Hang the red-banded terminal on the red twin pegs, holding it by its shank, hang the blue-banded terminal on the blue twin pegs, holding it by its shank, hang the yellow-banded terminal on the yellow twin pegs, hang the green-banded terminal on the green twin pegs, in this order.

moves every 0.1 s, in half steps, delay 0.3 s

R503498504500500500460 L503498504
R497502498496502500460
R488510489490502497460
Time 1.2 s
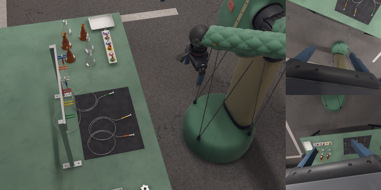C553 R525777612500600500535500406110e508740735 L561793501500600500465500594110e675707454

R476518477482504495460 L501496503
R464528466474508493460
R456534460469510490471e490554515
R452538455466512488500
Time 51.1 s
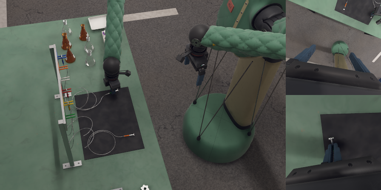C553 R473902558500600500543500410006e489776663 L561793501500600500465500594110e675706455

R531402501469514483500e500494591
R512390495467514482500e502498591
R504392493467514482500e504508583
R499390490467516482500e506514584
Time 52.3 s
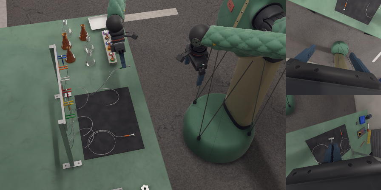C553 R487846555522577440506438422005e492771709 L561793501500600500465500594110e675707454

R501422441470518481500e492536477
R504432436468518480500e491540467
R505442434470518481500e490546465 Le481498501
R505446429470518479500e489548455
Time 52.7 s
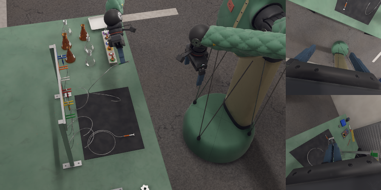C553 R486830546524561424490424436005e492776712 L561793501500600500465500594110e675707454

R504450427470518481500
R506464428470520481500
R506466428472520480500
R508470429472520480500
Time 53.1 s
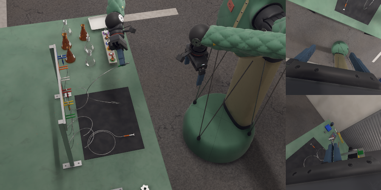C553 R486816531521540411470415456005e490781706 L560793501500600500465500594110e675706454

R507474430472520480500
R507476433471522482500
R506480435471522482500
R504482436472522480500
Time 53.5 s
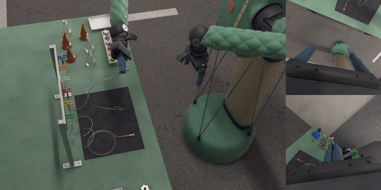C553 R487809513510515402450415482005e488788695 L561793501500600500465500594110e675707454

R500482438474522481500
R499482440474524481500
R497482443473524483500
R493484446473524483500
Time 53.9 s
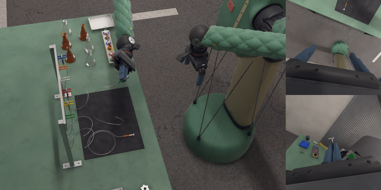C553 R487805499495495400438422507005e488794682 L561793501500600500465500594110e675706455

R492484448473524483500
R489486450473524483500
R485486453473526483500
R483486456473526483500
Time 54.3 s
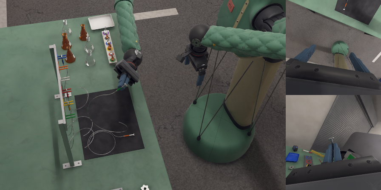C553 R486803488479480404432433529005e489804666 L561793501500600500465500594110e675706455

R480488457473526483500
R476490461472526484500
R473492467472526484500
R469492474472526484500
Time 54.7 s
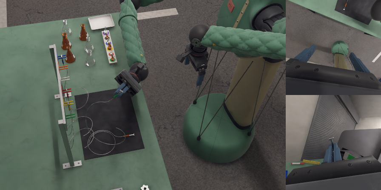C553 R482800476457466416432452555005e494817650 L561793501500600500465500594110e675706455

R467494477474526485500
R466496483474526485500
R464496487473526487500
R464496494475524488500
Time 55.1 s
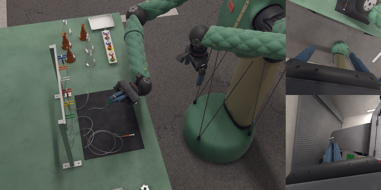C553 R475799468439457434439472574005e503829633 L561793501500600500465500594110e674706455

R471498498478520490500
R478498502483516493500
R486498504490512494500
hold
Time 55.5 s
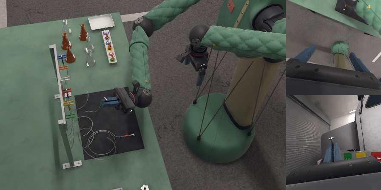C553 R467799465424453454452492587005e512835618 L561793501500600500465500594110e674706455

hold
hold
hold
hold
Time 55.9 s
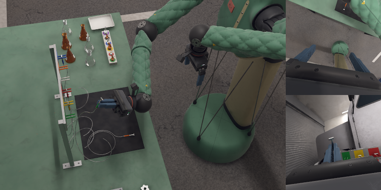C553 R465800465420454462458500591005e516837612 L561793501500600500465500594110e674706455

hold
hold
hold
hold
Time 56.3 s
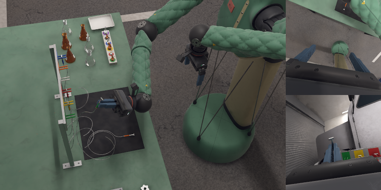C553 R465800465420454462458500591005e516837612 L561793501500600500465500594110e674706455

hold
hold
hold
hold
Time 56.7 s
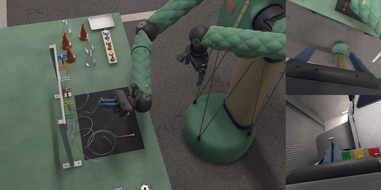C553 R465800465420454462458500591005e516837612 L561793501500600500465500594110e674706455

R486504497
R469512490
R451526484
R443536484501502494500
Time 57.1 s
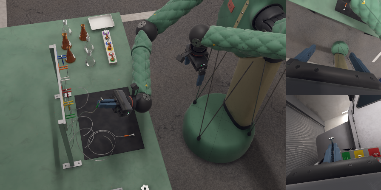C553 R464800465420454462458500591005e516837612 L561793501500600500465500594110e674706455

R448540491506506481500
R460536498510510469500
R470532504512512466500
R473532508512514466500
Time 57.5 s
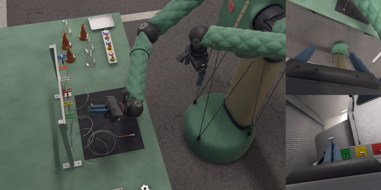C553 R453807461418456463459500591005e518835608 L561793501500600500465500594110e674706455

R478536511512512466500
R479538513511512465500
R482538515511512467500
R489532517509512471500
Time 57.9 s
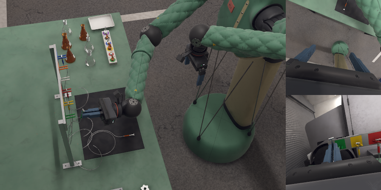C553 R446814461407481468467501594005e522836604 L561793501500600500465500594110e674706455

R495520513506508481500
R499510511505504487500
R500504509502502492500
hold
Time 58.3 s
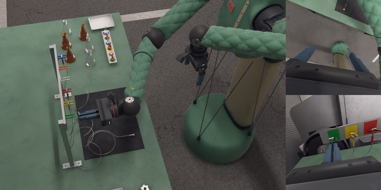C553 R443823463403504475475500597005e525838600 L561793501500600500465500594110e674706455

hold
hold
hold
hold
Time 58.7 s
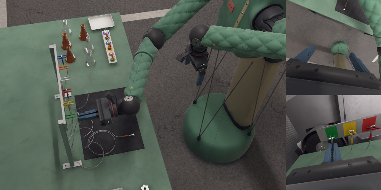C553 R443824464403509476476500597005e525838600 L561793501500600500465500594110e674706455

R501494503
R492494502499500502500
R481492501498500503500
R475494500
R476496498
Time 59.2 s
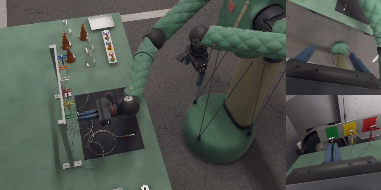C553 R442824464403509476476500597005e525838600 L561793501500600500465500594110e674706455

R477496496
R480496498
R487500499
R494504503500500500524
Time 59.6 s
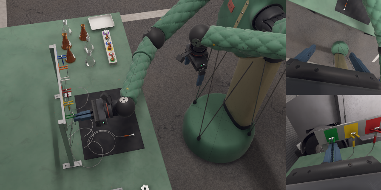C553 R437824463403507476476500597005e525835598 L561793501500600500465500594110e674706455

R498502503
hold
R503496504
hold
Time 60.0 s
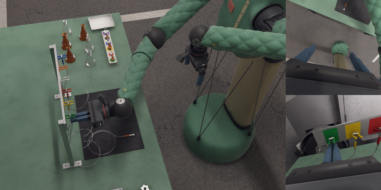C553 R434825462403507476476500597005e526833597 L561793501500600500465500594110e674706455

hold
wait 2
R518496508
R535494511500500500540
R553490516500500500540e504514505
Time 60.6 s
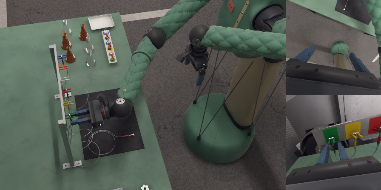C553 R434825462403507476476500597029e526833596 L561793501500600500465500594110e674706455

R567486519500500500540e502518508
R585484524500502500540
R594480525500502500540
R595480523500500500540
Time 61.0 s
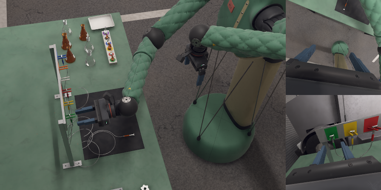C553 R442824464403507476476500597059e525837599 L561793501500600500465500594110e674706455

R578484520499500502533
R557488516
R537490511
R518492508
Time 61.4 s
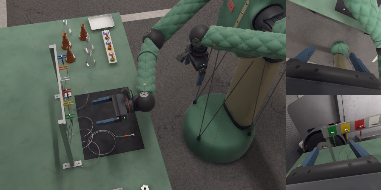C553 R461821469403507476476500597109e525844605 L561793501500600500465500594110e674706455

hold
hold
hold
hold
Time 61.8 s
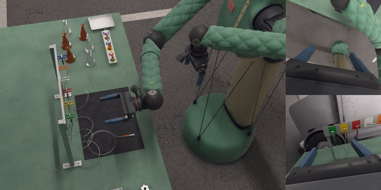C553 R467820470403507476476500597110e526847606 L561793501500600500465500594110e674706455

hold
hold
hold
hold
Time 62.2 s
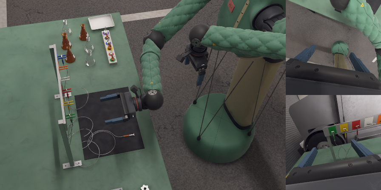C553 R467820470403507477476500597110e526847606 L561793501500600500465500594110e674705455

hold
hold
hold
hold
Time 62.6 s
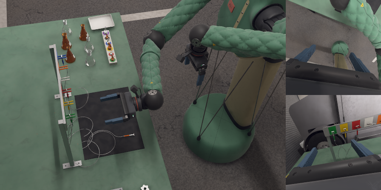C553 R467820470403507477476500597110e526847606 L561793501500600500465500594110e674706455

done
